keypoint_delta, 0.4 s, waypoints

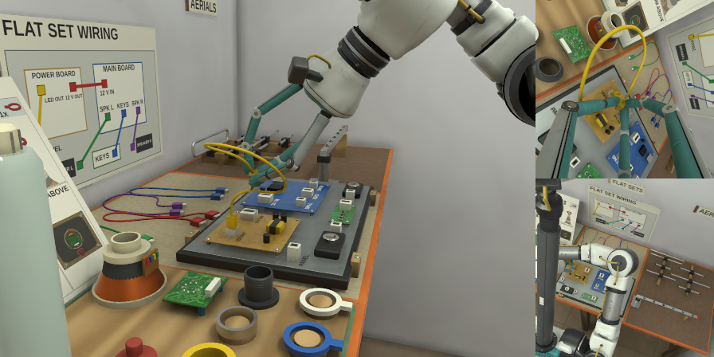R -17 165 584, -59 75 29, -11 -43 89, 6, tips 0 -15 201, 5 3 200, -6 3 200. Base. Camera 1042, 0 29 96, 100 -1 0

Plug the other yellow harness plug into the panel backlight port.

R571557461458463492480477504t500521493i494484495m504486496
